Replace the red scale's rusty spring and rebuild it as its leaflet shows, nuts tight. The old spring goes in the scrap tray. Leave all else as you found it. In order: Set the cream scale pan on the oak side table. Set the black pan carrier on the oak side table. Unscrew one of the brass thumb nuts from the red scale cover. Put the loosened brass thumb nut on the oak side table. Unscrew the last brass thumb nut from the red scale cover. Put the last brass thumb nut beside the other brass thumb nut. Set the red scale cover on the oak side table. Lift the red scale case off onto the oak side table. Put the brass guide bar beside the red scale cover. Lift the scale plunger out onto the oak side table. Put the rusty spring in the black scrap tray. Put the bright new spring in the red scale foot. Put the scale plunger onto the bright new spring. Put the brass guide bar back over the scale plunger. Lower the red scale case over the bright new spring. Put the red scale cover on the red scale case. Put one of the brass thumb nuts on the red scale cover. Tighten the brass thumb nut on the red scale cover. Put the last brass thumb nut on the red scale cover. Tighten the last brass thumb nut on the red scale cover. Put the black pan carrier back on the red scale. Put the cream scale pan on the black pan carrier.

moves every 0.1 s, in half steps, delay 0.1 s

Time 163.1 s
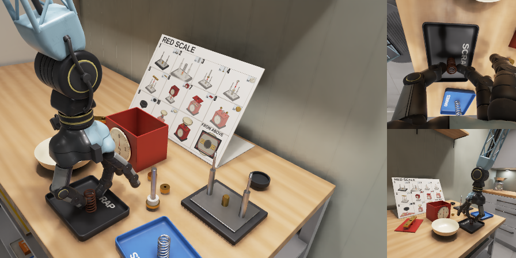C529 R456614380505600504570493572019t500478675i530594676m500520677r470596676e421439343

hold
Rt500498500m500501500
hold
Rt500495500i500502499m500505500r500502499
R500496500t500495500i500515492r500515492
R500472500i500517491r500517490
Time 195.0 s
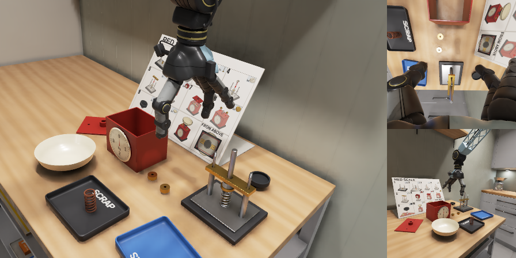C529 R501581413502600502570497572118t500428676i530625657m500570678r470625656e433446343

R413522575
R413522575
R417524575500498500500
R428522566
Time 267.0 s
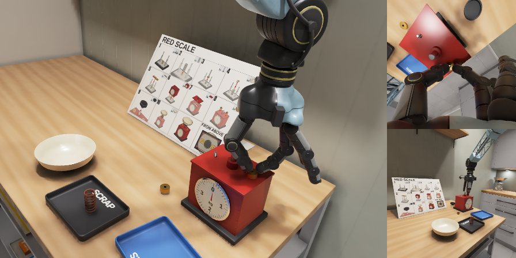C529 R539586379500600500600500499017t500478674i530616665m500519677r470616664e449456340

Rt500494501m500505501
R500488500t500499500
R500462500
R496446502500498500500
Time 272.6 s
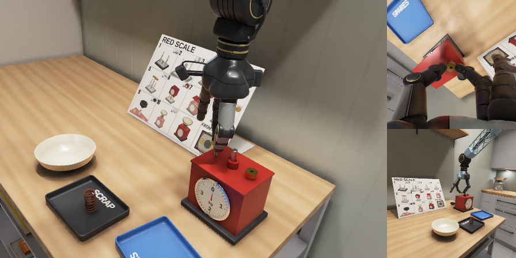C529 R522581395500600500496500600018t500477675i530601674m500518678r470595676e448451330

R500514502500500498500
R502526500498500496500
R500530500
R498524500
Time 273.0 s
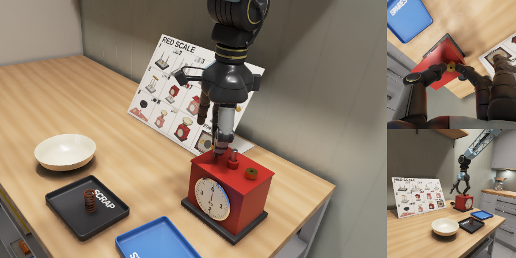C529 R522585396502600499496501600018t500477675i530601674m500518678r470595676e448452331

hold
R500504500
R500500500
hold
hold
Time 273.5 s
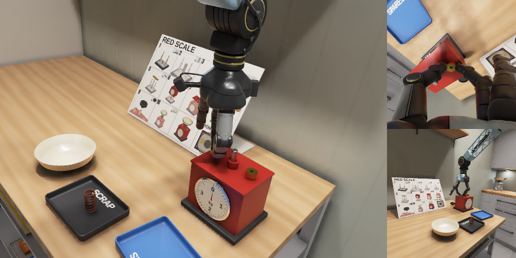C529 R522587396502600499496501600018t500477675i530601674m500518678r470595676e449453332

R500500498500500502500t500510497m500485495
R500500498502508504500t500509497m500486495
R500500498502542502500m500487495
R500500500500580500500t500507498m500488496
R500500500498598500500m500489496
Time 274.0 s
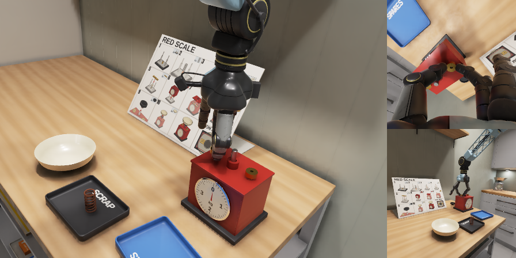C529 R522587395500600500507500600018t500478675i530601674m500519678r470595676e449453332

R500500500498600500500t500506498
R500500500500600500500m500490497
R500500500500600500500
R500500500500600500500t500506498m500491497
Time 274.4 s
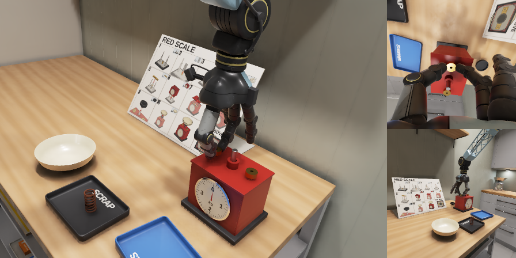C529 R522587395500600500570500571018t500477676i530601674m500519678r470595676e444452340

R500500500498600498500
R500500500498584498500t500504499m500495498
R500500500500546500500t500501500m500499500
Rt500499500m500501500
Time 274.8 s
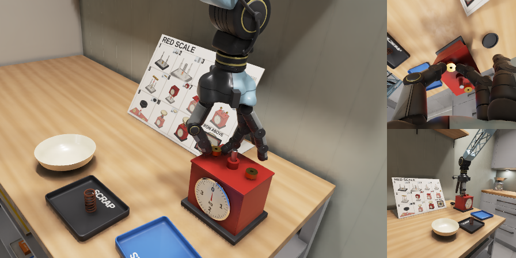C529 R522587395500600500599500511019t500477676i530601674m500519678r470595676e440452347

hold
R500500502500482500500t500499500m500501500e507500489
R500500502500448500500m500501500
R500500500500416500500t500496500m500504500
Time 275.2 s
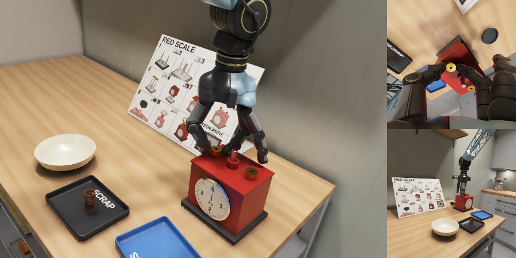C529 R522587395500600500600500509022t500475676i530601674m500520678r470595676e440452346

R500500500500402500500
R498500500500400500500t500496499
R500502500500402500500t500499500i500509495m500502500r500511494
R498502500502402500500t500501500i500523483m500498500r500530480
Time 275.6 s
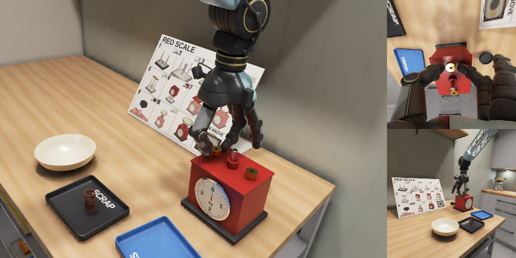C529 R522587396500600500574500567029t500472676i530601674m500524678r470595676e444452340

R498500500502402502500t500504500i500522483m500495499
R500500498500402502500t500505500m500495500
R500500500500424500500t500505500
R500500500500462500500t500502500m500499500
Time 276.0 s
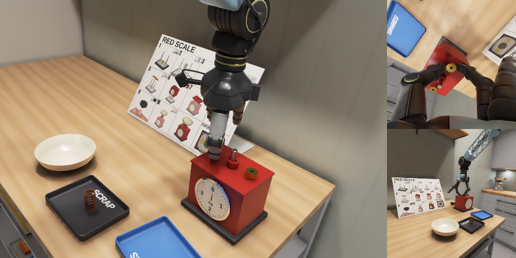C529 R522587395500600500513500599024t500474676i530618663m500521678r470623658e449453333

R500498500500512500500t500502499i500505495m500494498r500499501
R500500500500562500500t500507497i500502498m500487494r500494505e491498515
R500500500500592500500t500511495i500498502m500480491r500493506
R500498500500602500500t500512496i500495504m500480492r500492506
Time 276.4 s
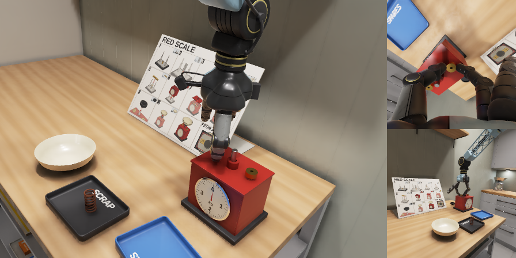C529 R522587396500600500515500599019t500477675i530618663m500519678r470623658e449453333

R500498500498600500500i500494504r500492506
R500498500498600500500t500512496i500494504m500480492r500492506
R500498498500600498500i500494504r500492505
R500498498500600498500i500492505r500492505
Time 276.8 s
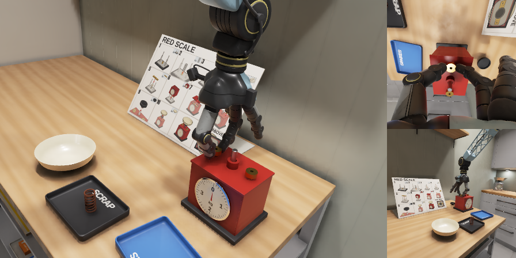C529 R522588396499600500576501564018t500477675i530611668m500518677r470613666e444453340

R500498498498596500500t500511496i500494504m500483493r500494504
R500498500498566500500t500504499i500499500m500493498r500501500
R500498500t500499500i500505497m500499500r500505497
Rm500501500
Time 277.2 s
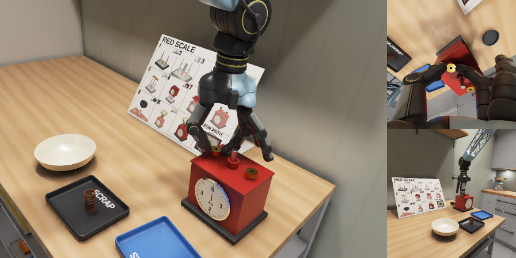C529 R522588395500600500600500507018t500477675i530605672m500518677r470607670e440453347

R500500500500494500500t500499500
R500500500500466500500m500501499
R500500500500430500500t500498500m500502500
R500500500500406500500m500502500
